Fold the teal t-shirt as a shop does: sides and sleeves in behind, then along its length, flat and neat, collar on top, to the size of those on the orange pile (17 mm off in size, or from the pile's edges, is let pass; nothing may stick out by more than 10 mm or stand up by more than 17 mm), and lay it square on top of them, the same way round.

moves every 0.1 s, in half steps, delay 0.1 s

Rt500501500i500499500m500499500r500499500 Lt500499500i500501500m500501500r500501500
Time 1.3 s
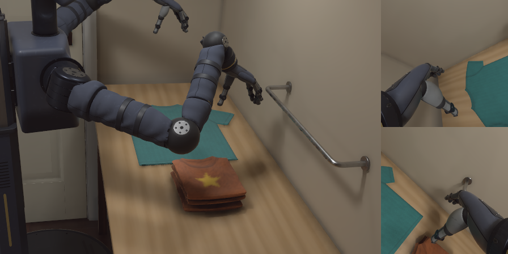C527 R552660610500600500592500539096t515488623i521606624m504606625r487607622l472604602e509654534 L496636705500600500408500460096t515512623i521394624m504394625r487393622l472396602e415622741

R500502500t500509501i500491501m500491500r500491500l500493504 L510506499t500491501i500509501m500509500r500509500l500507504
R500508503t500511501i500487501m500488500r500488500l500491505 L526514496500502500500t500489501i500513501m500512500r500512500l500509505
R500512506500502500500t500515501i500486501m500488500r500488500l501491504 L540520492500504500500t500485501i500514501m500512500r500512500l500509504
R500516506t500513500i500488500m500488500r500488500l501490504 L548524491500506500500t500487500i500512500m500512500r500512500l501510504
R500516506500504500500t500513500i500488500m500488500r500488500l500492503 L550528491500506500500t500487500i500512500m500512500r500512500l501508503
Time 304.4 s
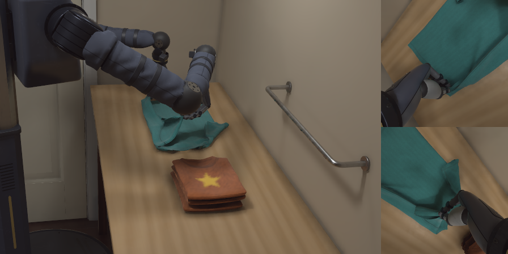C527 R513692646436574478570567524000t514544624i522546624m508554627r487547622l472549610e510643570 L480706713442581491420441488000t515460625i522449626m505450625r487453622l472451609e409650724

R524530506498502510500 L510506502498502510500
R521530506498502510500 L507504502499500508500
R518530503497502508500 L508504501499500508500
R517528504497502508500 L507506502499500508500
R515528503498502507500 L506506500499500508500
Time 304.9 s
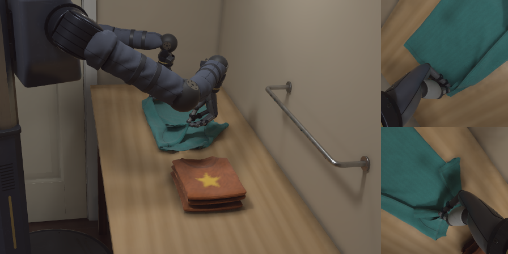C527 R519700647429567477563574521000t514544624i522546624m508554627r487547622l472549610e509644577 L482707713434575491426434489000t515460625i522449626m505450625r487453622l472451609e416649721

R513528502498500507500 L506504500499500508500
R510526502497500505500 L506504500500500506500
R507520502498502504500 L504504502498500504500
R504510502 L501502502500500503500
R500504500500500500500
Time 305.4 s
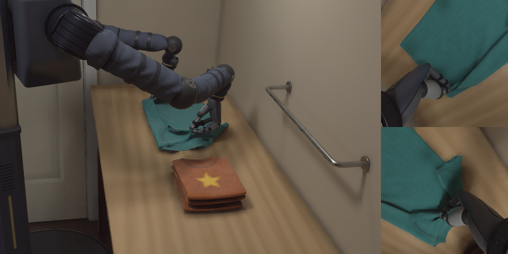C527 R522707648425562477559578518000t514544624i522546624m508554627r487547622l472549610e508645582 L483709713430571490430429490000t515460625i522449626m505450625r487453622l472451609e421648719

hold
hold
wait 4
R503500500498500501500 L500500500
R506502500500500503500 L503502500
R507504502500500503500 L507502502
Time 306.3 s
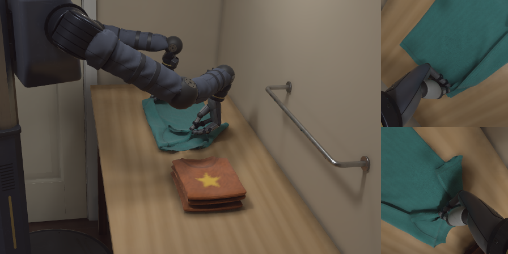C527 R522707648425562476559579518000t514544624i522546624m508554627r487547622l472549610e508645583 L483709713430571490430429490000t515460625i522449626m505450625r487453622l472451609e421648719

R508504501498500504500 L507502502
R511504501498500504500 L507502502
R511504501500500503500 L505502503
R510506499500500503500 L505502503
R508506501 L505502503
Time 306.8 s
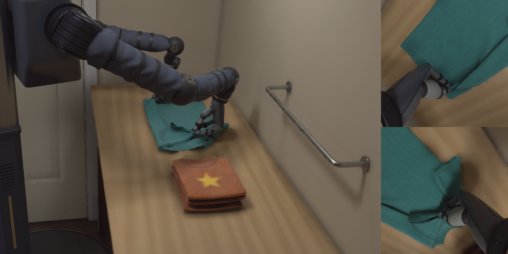C527 R524708648423559476556581518000t514544624i522546624m508554627r487547622l472549610e507644587 L485709714430571490430429490000t515460625i522449626m505450625r487453622l472451609e423647718

R508504501500500503500 L504502502
R506502500 L504502502
R503502500498502501500
hold
R500500500500500500500
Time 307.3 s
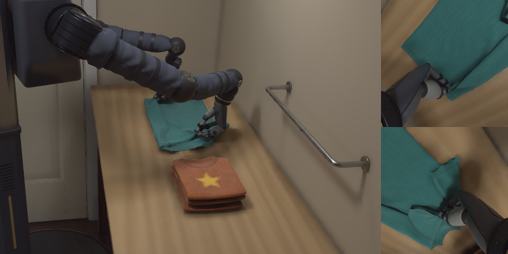C527 R526709648422557476555582517000t514544624i522546624m508554627r487547622l472549610e507643590 L486710715430571490430429490000t515460625i522449626m505450625r487453622l472451609e424647717

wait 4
L497498500
hold
L500498500
hold
hold
R500498500t507538477i497481490m497486492r500502500l500502500 L500500500499500498500t506457475i496524488m500510494r500498500l500498500
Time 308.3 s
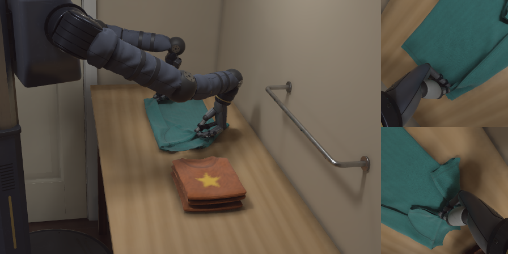C527 R526709648422557476555582517000t514544624i522546624m508554627r487547622l472549610e507643590 L486709715430571490430429490000t515460625i522449626m505450625r487453622l472451609e424647717

R500496500500500497500t504517491i499496497m496495496r500508500l499507500 L500498500t503477489i498506497m500499498r500492500l498493501
R500494500502500496500t502491500i500513501m496508499r500517500l499514500 L500496500500500497500t501503498i499490500m500487500r500482500l499483501
R499494498502500496500t501481501i500519501m497513499r500518500l500516500 Lt501514499i499485499m502486500r500482500l500481500
R500494497502500496500t503479501i500519502m498514499 L500498500500500497500t501518500i500484499m501484501l501487499
R500496500t501486501i499511501m499508500r500507500l500508500 L500496500t500515501i500489499m500491500r500494500l501493499
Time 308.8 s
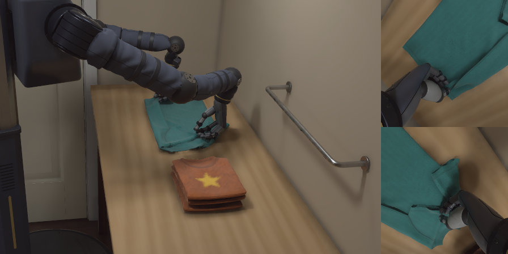C527 R526708648423559476557580518013t515534624i522560625m505563626r487564622l472564610e507644588 L486709715431572490429430490012t515465624i521438625m504438625r487436622l472434610e423647718

R500496500500500497500t500496500l500505500 L500496500500500497500t500505500i500497500m500496500
R500496500502500496500m500499500 L503496500500500497500
R503496500502500493500t500501500i500500499 L507498502500500494500
R507494502502502490500t500501500 L510496502501500489500i500501500
R508492503504502486500e507492481 L514494504501498486500
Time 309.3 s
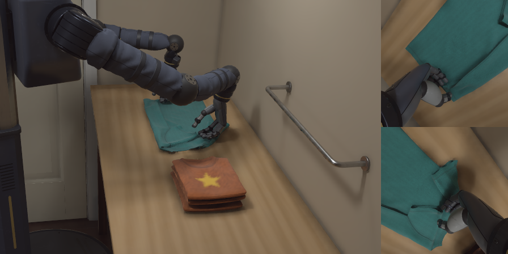C527 R527707648426563477561577519027t515526624i521567626m504567625r487568622l472570610e508644586 L487708715434575490426434490027t515474624i521432625m504432625r487432622l472430609e422647718

R508490503504504483500 L515492505503498485500
R510488505506504482500 L518490506503500482500
R508488506506504482500 L518488506504500480500
R507486508506504479500 L518486506504498480500
R506484510506504479500 L515486505502498480500
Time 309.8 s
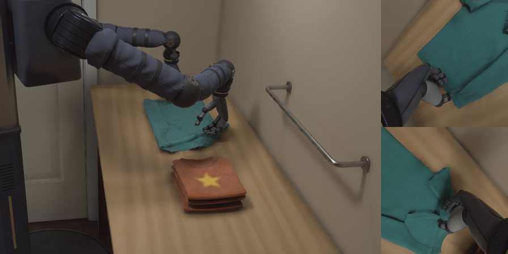C527 R530705650437575483573566520026t515526624i521567625m504567625r487568622l472570610e509643580 L492706717447585492416447487027t516474624i521433625m504432625r487432622l472430609e419647720

R505484509504504480500 L515486505502500480500
R503484510504504483500 L514486507503500482500
R502486509504502486500 L512488505503498485500
R501488507504502489500 L508488503501498489500
R501494504502502493500 L504492502500500494500
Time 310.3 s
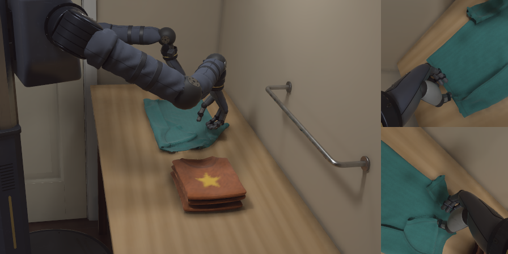C527 R531701652449585487582553520026t515526624i521567625m504567625r487568622l472570610e510642576 L496703718461592493409460486027t516474624i521433625m504432625r487432622l472430609e414648723

hold
hold
R500498503502500499500t500497500i500504500m500504500r500503500l500503500 L494500500502500493500
R501498507502502496500 L489500496502500487500
R501498510500504494500t500497500m500503500 L482498494503502482500
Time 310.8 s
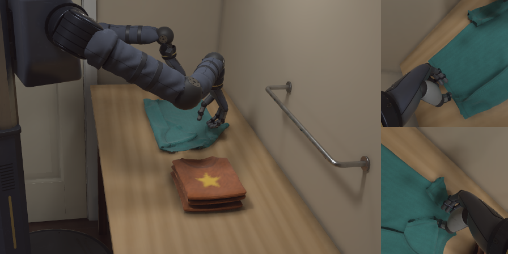C527 R532700653452587489585549520029t515525624i521569625m504569625r487569622l472571610e510642576 L497702718466594494407466485027t516474624i521433625m504432625r487432622l472430609e412649724

R499498511499504493500 L478498493502504477500
R501498510501504492500 L476500494503502476500e436510518
R502498511501504492500 L475502492502502475500e436508515
R502498511501506492500 L477504491503502473500
R503498513501506492500 L474508491503502473500
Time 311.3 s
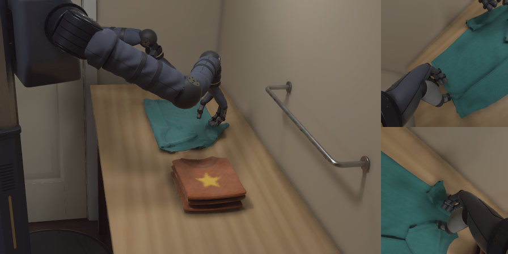C527 R532700656458590491589543516033t515523624i521571625m504571625r487571622l472573610e510642578 L492702716487599497402487487027t516474624i521433625m504432625r487432622l472430609e397652727

R500500513502506490500 L474510491503504473500
R502500514502506490500 L475510492503504473500
R500502513501506489500 L478510493502502475500
R503502513501506489500 L479512494502502477500
R502504514501506489500 L482514494504502480500
